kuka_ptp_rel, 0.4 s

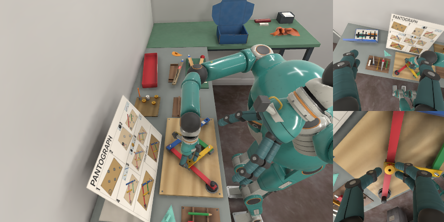R joints 115 11 -73 71 89 -91 -147, 446 161 60, 0 0 -100, -63 -78 0, 29, tips 0 -24 146, 12 22 147, -12 22 147. L joints 89 132 -19 116 -59 82 -55, 378 376 434, 68 -2 -74, 3 -100 6, 126, tips 0 75 145, 12 -74 147, -12 -74 147. Torso joints 408. Base. Camera 505 652 809, 3 -73 -68, -100 2 -6

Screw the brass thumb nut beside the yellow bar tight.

R: PTP_REL {A1 0.41, A2 -0.03, A3 -0.71, A4 -0.14, A5 0.69, A6 0.54, A7 -10.85}
R: GRIP(12.9)
R: SET_thumb({thumb_x 0.0, thumb_y 10.5, thumb_z 0.1})
R: SET_index({index_x 0.0, index_y -7.8, index_z 0.1})
R: SET_middle({middle_x 0.0, middle_y -8.6, middle_z 0.1})
L: PTP_REL {A1 0.04, A2 0.01, A3 -0.12, A4 0.04, A5 -0.01, A6 -0.05, A7 -0.02}
